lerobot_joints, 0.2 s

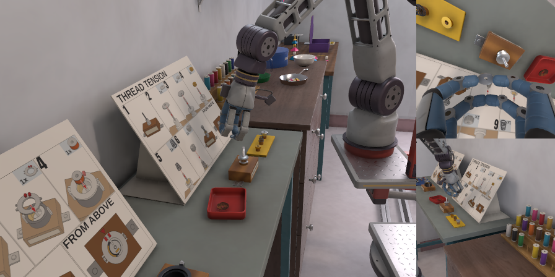R joints -36 14 109 -12 41 -58, 785 294 98, 31 6 -95, -19 98 0, 21, tips 19 -18 131, 18 19 131, -18 6 130, -18 -6 130. Torso joints 276. Base. Camera 729 1150 484, 12 -90 -41, -99 -10 -7
{"j1.pos": -35.6, "j2.pos": 14.2, "j3.pos": 108.9, "j4.pos": -11.8, "j5.pos": 40.6, "j6.pos": -57.6, "grip.pos": 17, "thumb_x.pos": 18.8, "thumb_y.pos": -17.8, "thumb_z.pos": 131.2, "index_x.pos": 18.4, "index_y.pos": 19.4, "index_z.pos": 130.8, "middle_x.pos": -18.4, "middle_y.pos": 5.8, "middle_z.pos": 130.3, "ring_x.pos": -18.4, "ring_y.pos": -5.7, "ring_z.pos": 130.1, "t1.pos": 276.0, "forward.pos": 0.0, "left.pos": 0.0, "turn_left.pos": 0.0}

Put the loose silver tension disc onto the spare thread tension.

{"j1.pos": -36.4, "j2.pos": 13.2, "j3.pos": 109.4, "j4.pos": -4.1, "j5.pos": 38.5, "j6.pos": -78.3, "grip.pos": 5, "thumb_x.pos": 18.3, "thumb_y.pos": -11.7, "thumb_z.pos": 127.8, "index_x.pos": 18.4, "index_y.pos": 9.7, "index_z.pos": 126.3, "middle_x.pos": -18.4, "middle_y.pos": -1.3, "middle_z.pos": 126.0, "ring_x.pos": -18.4, "ring_y.pos": 1.4, "ring_z.pos": 125.8, "t1.pos": 276.0, "forward.pos": -0.1, "left.pos": -0.1, "turn_left.pos": 0.0}
